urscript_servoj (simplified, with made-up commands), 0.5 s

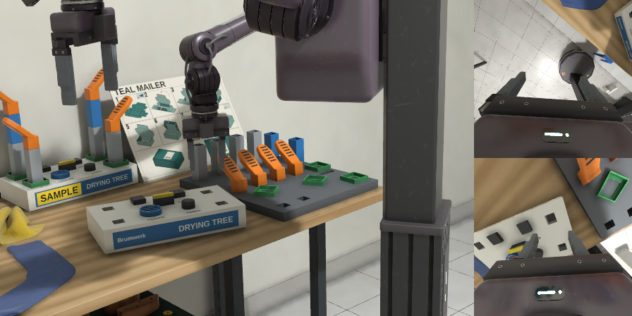R joints 81 53 -103 107 -72 -12 25, 421 -228 136, 1 0 -100, -88 -47 0, 61. L joints 14 136 -5 126 -70 42 126, 335 387 433, 0 0 -100, 0 -100 0, 110. Torso joints 826. Base. Camera -279 1340 616, 36 -90 -26, -93 -36 -4
right: servoj([1.4146, 0.9227, -1.8050, 1.8726, -1.2481, -0.2017, 0.4371])
right: rq_move(114)
left: servoj([0.2498, 2.3688, -0.0916, 2.1956, -1.2144, 0.7360, 2.1928])
left: rq_move(0)
set_torso([0.826])
set_base([0.000, 0.000, 0.0000])

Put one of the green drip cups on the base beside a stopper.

right: servoj([1.3311, 1.2782, -1.8286, 2.0072, -1.1508, -0.2625, 0.4339])
left: servoj([0.2467, 2.3686, -0.0903, 2.1943, -1.2135, 0.7348, 2.1936])
set_base([0.000, 0.000, -0.0003])
